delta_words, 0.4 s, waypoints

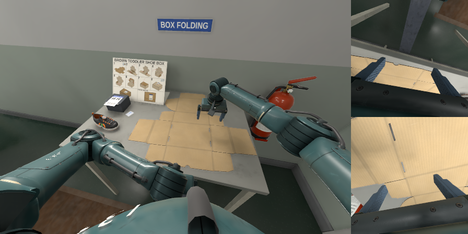R 184 441 496, 3 98 17, -99 0 15, 110. L -1 455 180, 6 91 41, -99 0 14, 110. Base. Head 9 41. Camera 532, 0 66 75, 100 0 0

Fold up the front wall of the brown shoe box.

R right 1 down 35 tipaway 0 close 44 L left 1 down 35 tipaway 0 close 41
